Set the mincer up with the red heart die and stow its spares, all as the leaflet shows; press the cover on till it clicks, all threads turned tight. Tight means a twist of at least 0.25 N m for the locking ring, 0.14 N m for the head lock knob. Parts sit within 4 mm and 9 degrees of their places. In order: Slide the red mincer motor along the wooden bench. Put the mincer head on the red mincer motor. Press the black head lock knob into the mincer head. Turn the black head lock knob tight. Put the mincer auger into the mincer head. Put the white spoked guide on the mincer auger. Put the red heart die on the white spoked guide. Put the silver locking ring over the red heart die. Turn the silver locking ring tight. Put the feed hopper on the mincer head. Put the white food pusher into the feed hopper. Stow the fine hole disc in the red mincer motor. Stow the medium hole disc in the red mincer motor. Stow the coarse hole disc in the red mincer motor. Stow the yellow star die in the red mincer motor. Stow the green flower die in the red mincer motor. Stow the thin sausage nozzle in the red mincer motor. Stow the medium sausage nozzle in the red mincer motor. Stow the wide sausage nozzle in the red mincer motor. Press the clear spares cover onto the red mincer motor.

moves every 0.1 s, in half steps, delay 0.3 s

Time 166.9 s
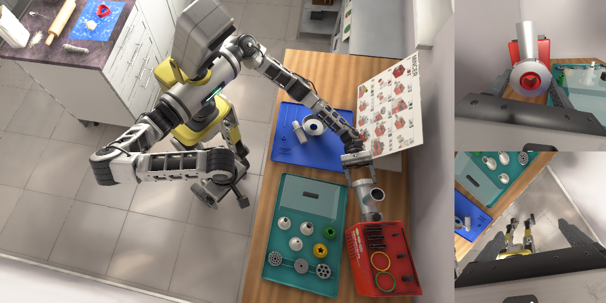C565 R486705318500600500432500427110e415662324 L609777343505497400405531495075e555755443

L498500499496504588500
L500498500493504609500
L500500500494504611500
L498500499494504611500
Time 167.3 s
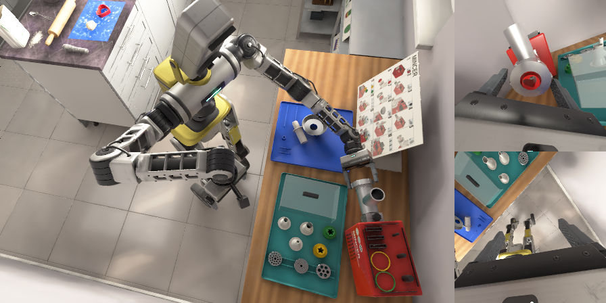C565 R486705319500600500432500427110e415662324 L609777343505497400420560494089e556754444

L500500500496504603500
L500500500497502565500
L500500500500500515460
L500502500504498458460
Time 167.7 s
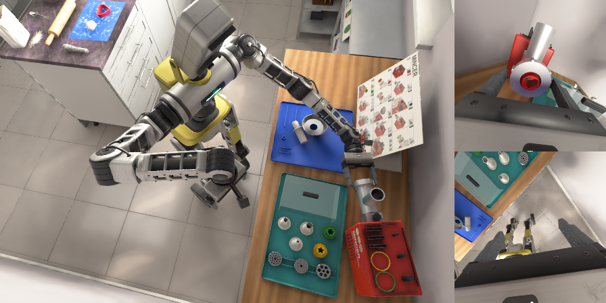C565 R486705319500600500432500427110e415662324 L609777343505496400403475497089e557753444

L500500500504496412460
L500500500504496392490
L500500500506496389490
L503500499506496389490
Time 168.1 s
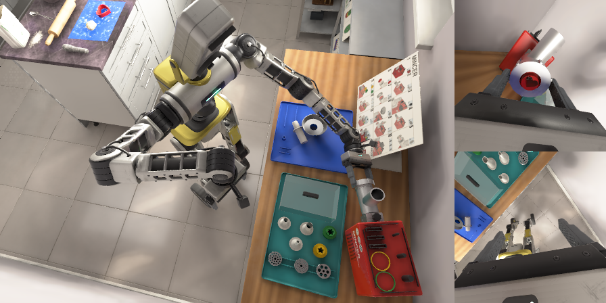C565 R486705319500600500432500427110e415662324 L609777343505497400408461497079e557753444

L503500499505496395500
L502500501503496434500
L502500501500498485510
L502500501498500543500
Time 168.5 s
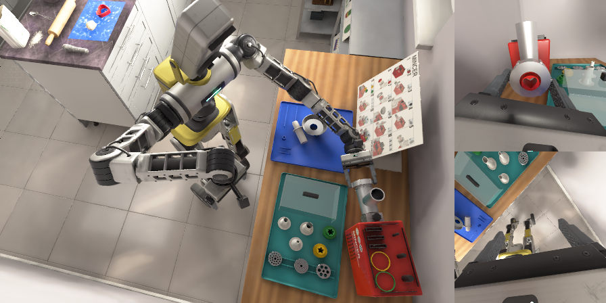C565 R486705318500600500432500427110e415662324 L609777343504497400405531495079e556754443

L500500500496502588500
L498500499493502609500
L500500500494502611500
L500500500494504611500
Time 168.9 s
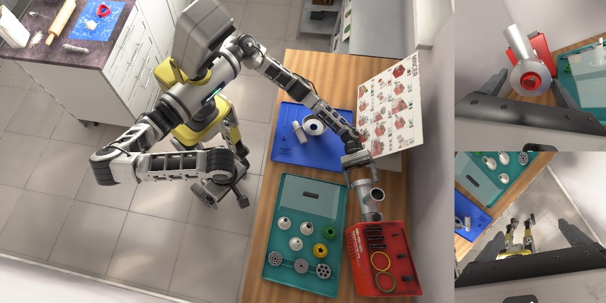C565 R486705319500600500432500427110e415662324 L609777343504497400416554495089e555755443

L500500500495504605500
L500500500497502565500
L500500500500500515460
L500500500502498457460
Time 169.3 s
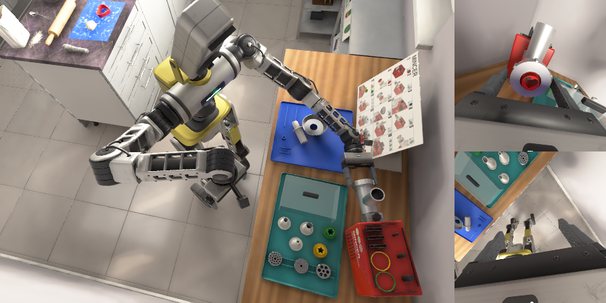C565 R486705319500600500432500427110e415662324 L609777343505497400403475496089e556754444

L500500500504498412460
L501502498505496391490
L501502498506496389490
L501500498506496389490e498500499
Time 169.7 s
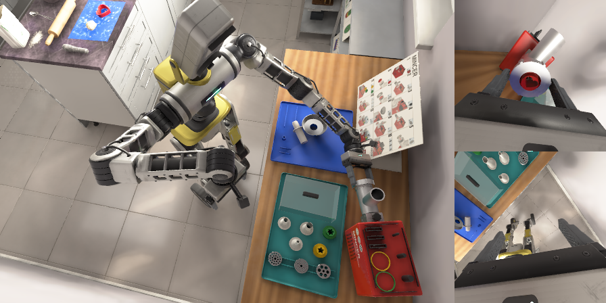C565 R486705319500600500432500427110e415662324 L609777343505497400408461497081e557753444

L503500499504496397500
L503500499503496435500
L503500499500498476500
hold
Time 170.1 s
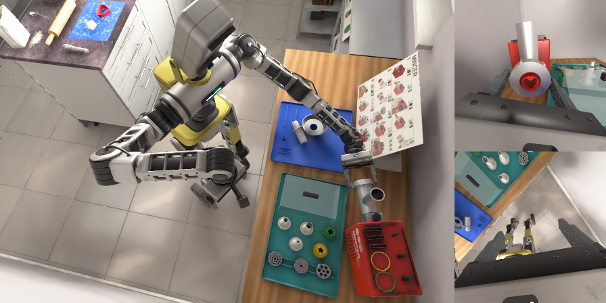C565 R486705319500600500432500427110e415662324 L609777343504497400409541495081e556754443

hold
L501500498497500547510
L500500500495502594508
L500500500494502611500
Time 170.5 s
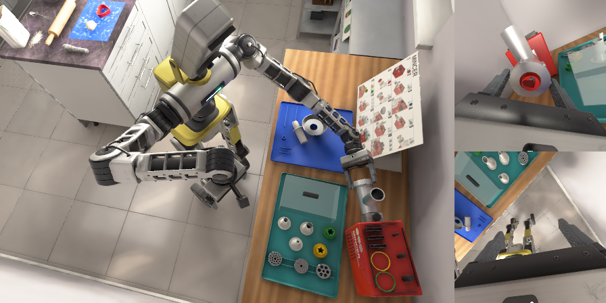C565 R486705319500600500432500427110e415662324 L609777343504497400425566495081e555754443

L500500500494502611500
L500500500494502611500
L500500500496504603500
L500500500497502565500
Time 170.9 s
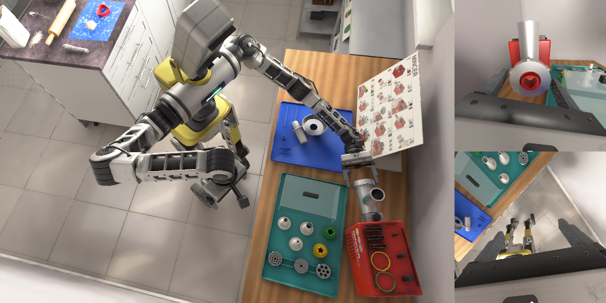C565 R486705318500600500432500427110e415662324 L609777343504497400401516495089e556754444

L500500500500500515460
L500500500502498457460
L500500500504498412490
L500500500504496392490
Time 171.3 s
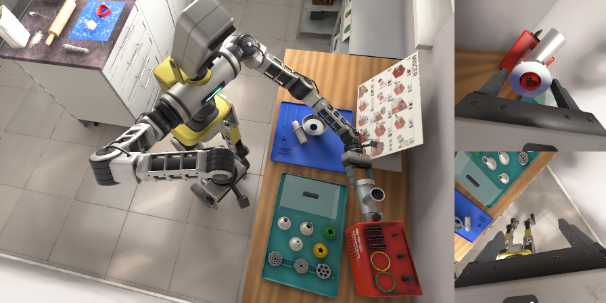C565 R486705318500600500432500427110e415662324 L609777343505497400414450497089e557753444

L500500500504496388490
L500500500506496389500
L500500500504496397500
L502500501503498435500
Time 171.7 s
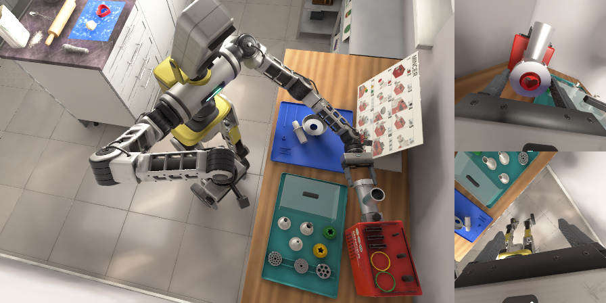C565 R486705318500600500432500427110e415662324 L609777343505497400400500495081e556754444

L502500501500500485510
L500500500496500542508
L500500500496502588500
L498500499496504608500
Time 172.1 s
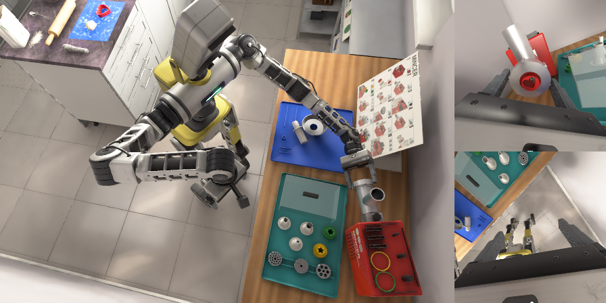C565 R486705318500600500432500427110e415662324 L609777343505497400423564495081e555755443

L500498500494504611500
L500500500494504611500
L500500500496504603500
L500500500497502565500
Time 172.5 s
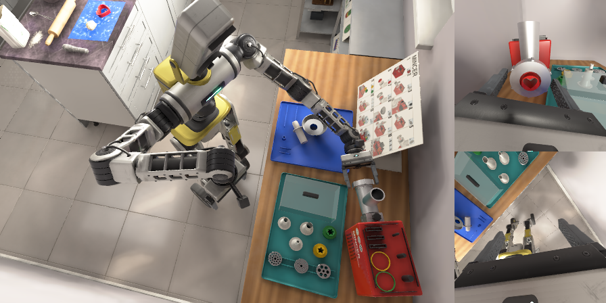C565 R486705319500600500432500427110e415662324 L609777343505497400402517495089e556754443

L500500500499500517460
L500500500502498457460
L500502500504496412460e498500499
L500500500504496392490
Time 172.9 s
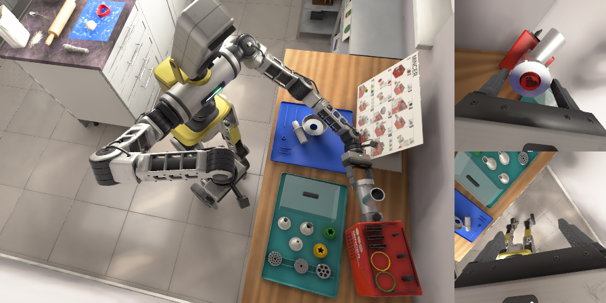C565 R486705319500600500432500427110e415662324 L609777343504497400412452498089e557753444

L501500498506496389490
L501500498506496389490
L503500499505496395500
L503500499503496434500
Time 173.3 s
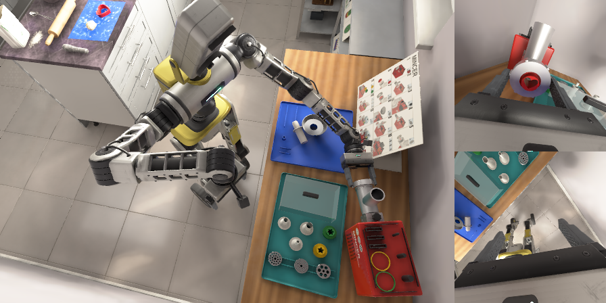C565 R486705319500600500432500427110e415662324 L609777343504497400400500496081e556753443

L503500499500498485510
L503500499496500542508
L500500500496502588500
L498500499495502609500
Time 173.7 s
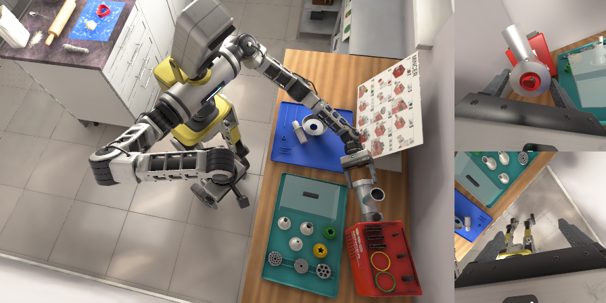C565 R486705319500600500432500427110e415662324 L609777343504497400423564495081e555754443

L500500500494502611500
L500500500494504611500
L499500502495504605500
L499500502497502565500
